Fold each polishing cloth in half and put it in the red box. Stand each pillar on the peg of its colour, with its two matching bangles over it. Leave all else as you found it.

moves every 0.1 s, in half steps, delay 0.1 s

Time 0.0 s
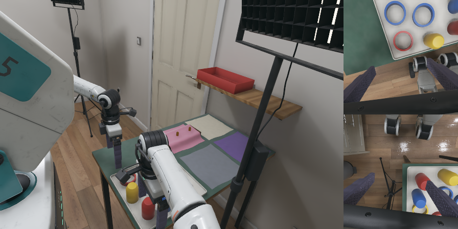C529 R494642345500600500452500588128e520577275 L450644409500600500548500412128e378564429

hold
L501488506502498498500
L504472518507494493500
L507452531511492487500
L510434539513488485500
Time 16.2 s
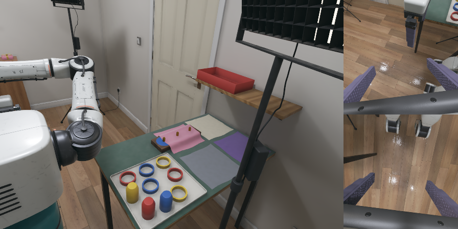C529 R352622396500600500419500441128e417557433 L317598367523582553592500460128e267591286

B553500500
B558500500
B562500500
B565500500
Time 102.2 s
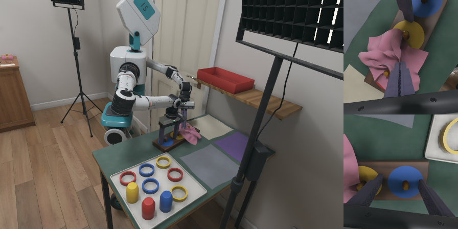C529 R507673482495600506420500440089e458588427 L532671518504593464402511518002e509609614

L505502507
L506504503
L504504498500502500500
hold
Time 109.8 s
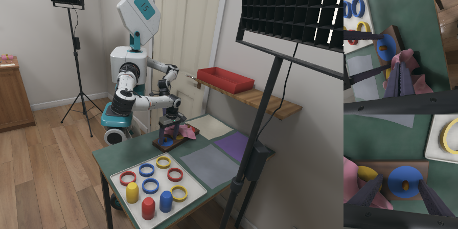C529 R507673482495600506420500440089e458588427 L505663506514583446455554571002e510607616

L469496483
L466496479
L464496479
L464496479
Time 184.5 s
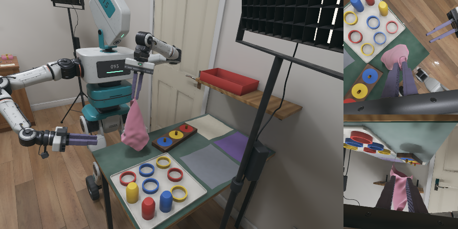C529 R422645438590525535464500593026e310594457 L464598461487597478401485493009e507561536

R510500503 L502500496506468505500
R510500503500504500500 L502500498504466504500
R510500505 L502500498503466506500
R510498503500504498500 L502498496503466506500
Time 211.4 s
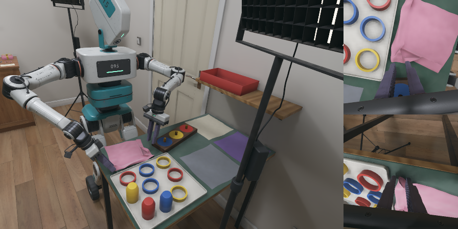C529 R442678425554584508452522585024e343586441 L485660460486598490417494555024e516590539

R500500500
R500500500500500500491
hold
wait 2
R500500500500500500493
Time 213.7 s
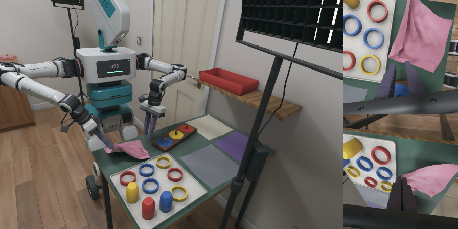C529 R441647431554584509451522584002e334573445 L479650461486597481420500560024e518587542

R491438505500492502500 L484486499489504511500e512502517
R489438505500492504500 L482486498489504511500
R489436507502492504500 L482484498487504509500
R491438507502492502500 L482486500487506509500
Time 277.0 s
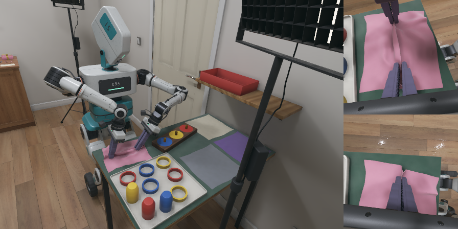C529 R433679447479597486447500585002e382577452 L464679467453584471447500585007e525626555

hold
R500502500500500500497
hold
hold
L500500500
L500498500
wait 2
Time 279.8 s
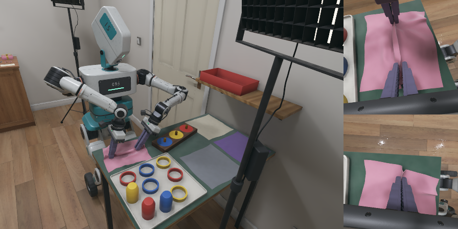C529 R433679447479597486447500585002e382577452 L464679467454584471447500585002e525626555

hold
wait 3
R500492500 L500490500
R500482500 L500478500
R500468500 L500466500
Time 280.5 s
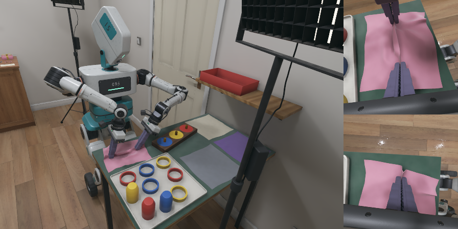C529 R433679448479597487447500585002e382577452 L464678467453584471447500585002e525626555

R500460500500500502500 L500460500
R500456500 L500458500
R500456500 L500458500
R500456498 L500456500
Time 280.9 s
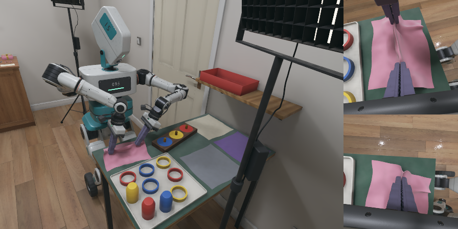C529 R433671448478597487447500585002e380573454 L464670467454584471447500585002e525622555

R500456498 L500456500
R498458500 L500458500
R498458500 L498458500e500470496
R498458500 L498456500e499470494
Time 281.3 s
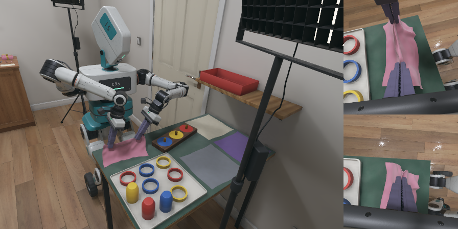C529 R433661447478597486447500585002e377569455 L464660467453584471447500585002e525618554

R498456498 L498456500
R496456498 L498458498
R496460500 L498460498
R498468498 L498468500
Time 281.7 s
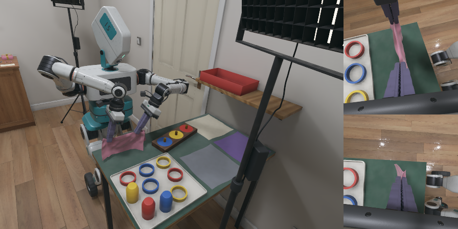C529 R432652447478597487447500585002e375566457 L463651467454584471447500585002e525613553

R498478498 L500478500
R500490500 L500490500
L500496500
R500500500
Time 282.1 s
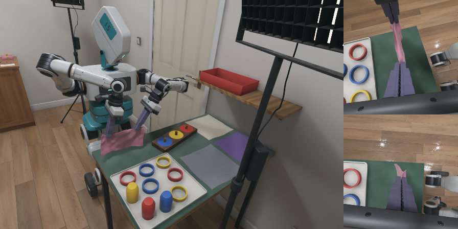C529 R432646447478597487447500585002e373565458 L463645467453584471447500585002e524611552

hold
hold
hold
R500500500500498500500
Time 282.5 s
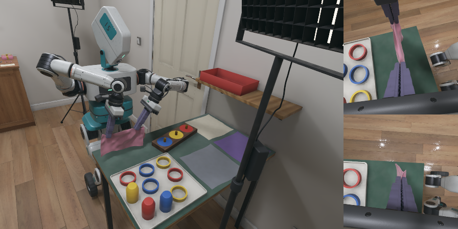C529 R432646447478597487447500585002e374565458 L463645467453584471447500585002e524610552

hold
hold
hold
hold
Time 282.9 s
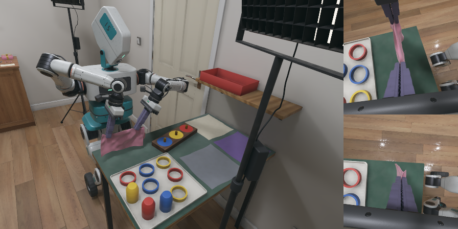C529 R432646447478597486446500584002e373565458 L463645467453584471447500585002e524610552

hold
hold
hold
hold
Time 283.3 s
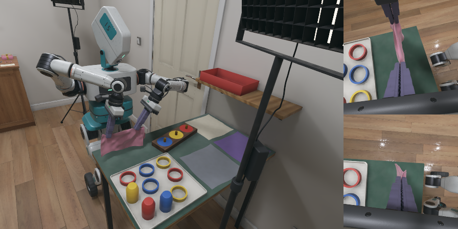C529 R432646447478597486447500584002e373565458 L463645467453584471447500585002e524610552

hold
hold
hold
R493488491498496498500 L488488497498494498500
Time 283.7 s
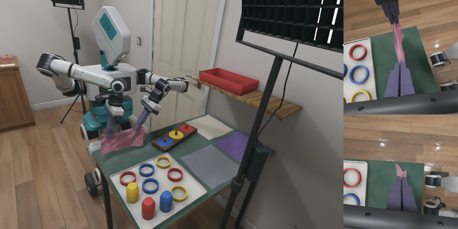C529 R432646447478597486447500584002e373565458 L463645467453584471447500585002e524610552

R484476482494490495500 L474476494496488496500
R474462473493482493500 L461462490493482491500
R471454467491478493500 L455456488491478491500
R469450465491478493500 L451452487489478491500
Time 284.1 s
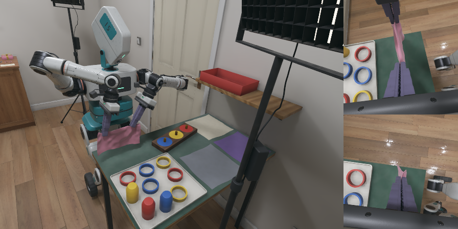C529 R428640443483597481439505579002e367563458 L457639465461584463439506579002e523606550

R469450465489478491500 L451452487489478491500
R469450463489478491500 L449452487491478491500e468440475
R469452465489478491500e435500508 L449452487491478491500e462436472
R471456467491478491500 L451456485491478489500e455438470
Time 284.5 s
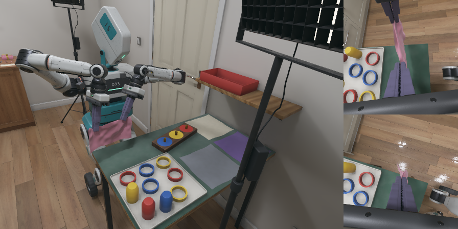C529 R421629435494596471427516566002e352562459 L446629462474583451427516567002e518595545

R475460470491478489500e434524496 L451460485491478489500
R475462468491478487500e435538490 L449462483491478487500
R475464468491478487500e436538494 L449462483491478487500
R475462470491480487500e440532502 L451462485491478487500
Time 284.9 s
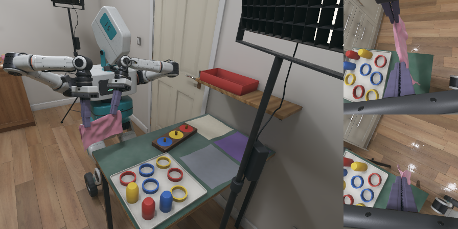C529 R415620428508593465419527552002e337567459 L435620459490581443419527552002e506581538

R475464471491480489500 L453464488491480487500
R480470476493484491500 L461470490493484489500
R488480483497490494500 L473480491497490494500
R495490491498494496500 L488490495498496498500
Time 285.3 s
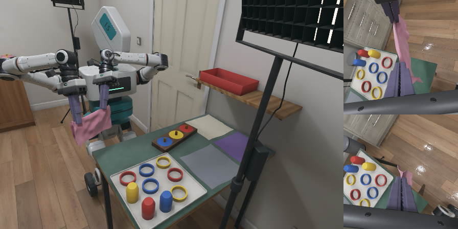C529 R410613422521590462415536539002e326573459 L425613456506578438415537539002e489571533

hold
R500500500498500500500
hold
R500500500
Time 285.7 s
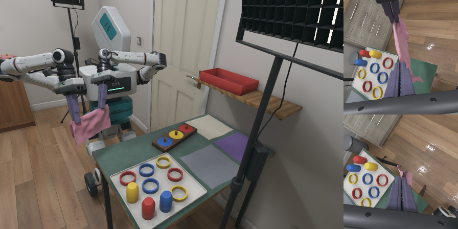C529 R410613422522589461415537537002e324574460 L425612456506578438415537538002e486569532

R500498500
R500490500e500490500 L500490502e498486502
R500476500e500476500 L500476502500498498500e498472502
R500462500e500462500 L500462502e498462500
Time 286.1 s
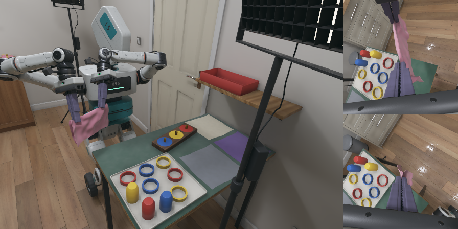C529 R410610422522590461415537537002e324572460 L425609456507578437415538537002e486566532

R500452500e500456502 L500454500500500500500e498456500
R500450500e502456502 L500450500e500456502
R500456500e500460500 L502456500e500460502
R500462500e500462500 L500462500e500460500
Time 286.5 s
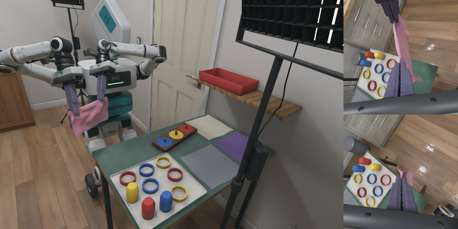C529 R410600422522590461415537537002e324565460 L425600456507578437415538537002e486559533

R500462498e500460500 L500460500e500460500
R500460498e500460500 L500458500e498460500
R500460500e500462500 L500462500e500460500
R500462500e498462500 L500464500e500460500
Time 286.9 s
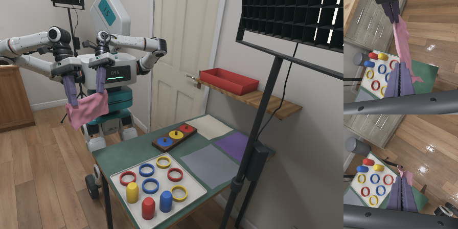C529 R410592422522590461415537537002e324556460 L425591456507578437415538537002e486551533

R500466500e498462500 L500464502e500462498
R500472500e496464500 L500472502e502464498
Re496480500 L500488500e502478498
hold
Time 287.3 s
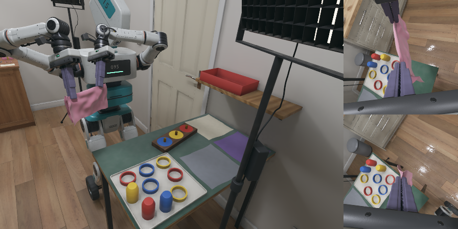C529 R410585422522589461415537537002e324547460 L425584456507578437415538537002e486542532

hold
hold
hold
hold
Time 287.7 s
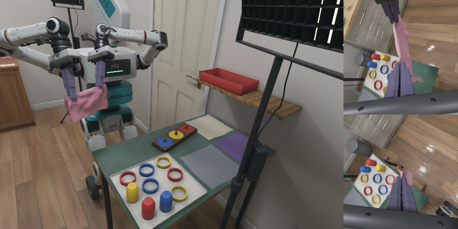C529 R410585422522590461415537537002e324547460 L425585456507578437415538537002e486541532

hold
B500500504
B500500514
B500500526
L504498500 B500500537
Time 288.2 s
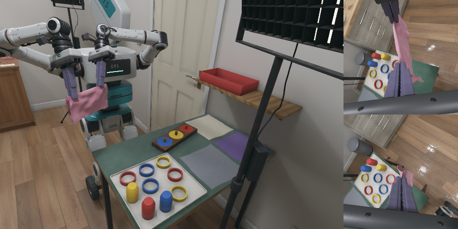C529 R414585422524589462414537535002e328547457 L427585457509578438414538535002e487541536

R502498500 B500500546
R502498500 L502500502 B500500555
R502500500 B500500563
L502500502500498500500 B500500570
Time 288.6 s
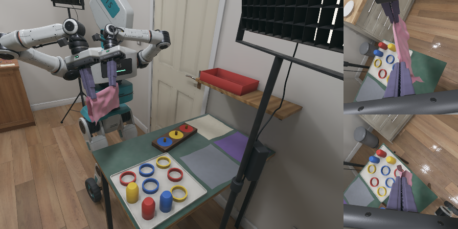C529 R432585425528590465410537524002e341547449 L441584461516578439411538524002e490541546

R502500500 B500500574
B500500576
B500500577
B500500577
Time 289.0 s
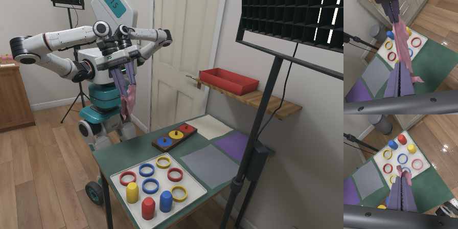C529 R462585436535590472407537503002e368546439 L463585473530578444407538503002e492541566

B500500574
B500500569
B500500563
B500500556
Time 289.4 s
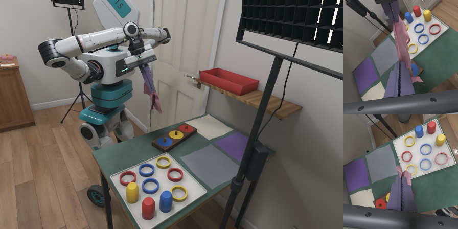C529 R492585455541590482409537480002e403546435 L483585491543578454410538480002e487541591

B500500548
B500500538
R498500498 B500500526
L498500498 B500500515
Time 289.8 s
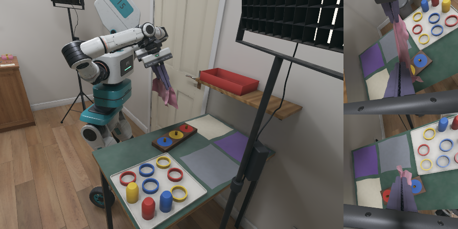C529 R505585468543590488413537468002e418546436 L492584503549578460413538468002e483541601

R496500496 B502500508
B511500515
R502500500 B524501531
B536502548
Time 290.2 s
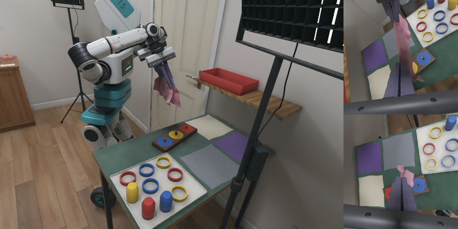C529 R511585472544589490415538464002e429547436 L497584507551577462415538464002e485541605

R510504503 B544502558
L504500502 B545502561
B541502555
B532502543
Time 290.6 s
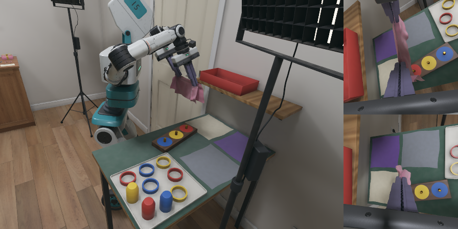C529 R545585492544590497422537450002e470547442 L525585523556578472422537449002e496541618

B519501526
hold
R492496495 L492498495
hold
